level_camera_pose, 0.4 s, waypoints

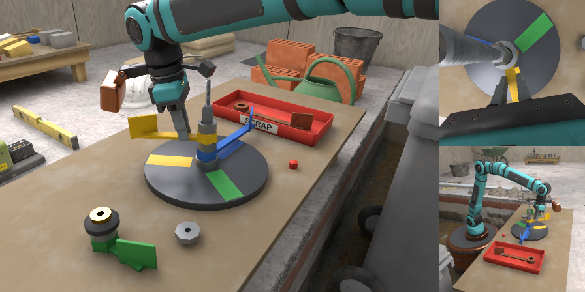R -64 324 609, 22 97 -1, -7 0 -100, 20. Base. Camera 618, 2 50 86, 100 -3 0
R484581402522597499493500400020 B500500500

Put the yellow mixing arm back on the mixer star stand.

R484581402522598498493499400035
